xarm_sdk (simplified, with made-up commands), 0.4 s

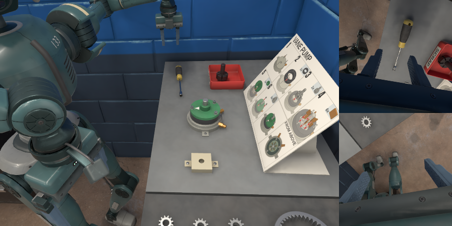R 365 -210 245, 0 0 -100, 0 -100 0, 110. L 232 559 184, 1 0 -100, 92 39 1, 52. Base. Camera 618 -360 636, -31 69 -66, 93 37 -6
right.set_servo_cartesian([364.6, -210.1, 245.2, 180.0, 0.0, 0.0])
right.set_gripper_position(850)
left.set_servo_cartesian([231.5, 558.8, 184.1, 179.6, 0.1, 113.2])
left.set_gripper_position(399)
base.move(0.0, 0.0, 0.0)

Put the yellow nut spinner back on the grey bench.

finish()
